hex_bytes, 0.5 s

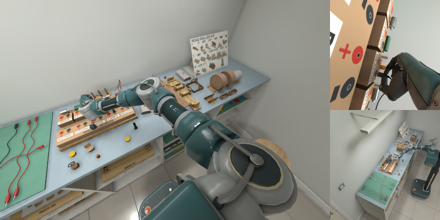R -442 520 480, 5 54 84, -100 -4 9, 0, tips 18 36 106, 19 56 108, 7 45 64, -10 43 57, -22 42 52. Base. Head -36 52. Camera 1397, 0 79 62, 100 0 0

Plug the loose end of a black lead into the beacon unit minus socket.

84E7D5824800800800FFF80080080080080080080080A7EB800800800800800800800800800800800
